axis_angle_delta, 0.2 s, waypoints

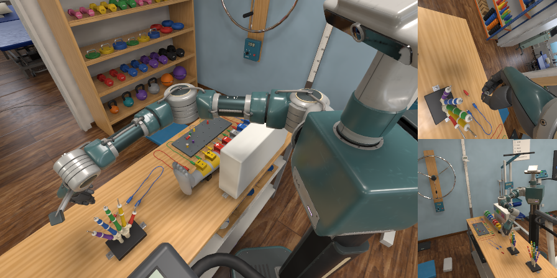R 689 -101 998, -17 -20 -97, 97 -22 -12, 4, tips 16 38 124, 21 56 125, 4 58 125, -13 52 121, -28 54 109. Base. Camera 340 265 1577, -4 -73 -68, -100 6 -1

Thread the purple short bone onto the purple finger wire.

position: 0.8 5.1 0.2; rotation: -0.20 0.30 0.93 3.2; gripper: 0.0; thumb: 0.1 0.9 -0.3; index: 0.0 -0.5 -0.2; middle: 0.0 -0.5 -0.2; ring: 0.0 0.0 0.0; little: 0.0 0.0 0.0
base: 0.0 0.0 0.0
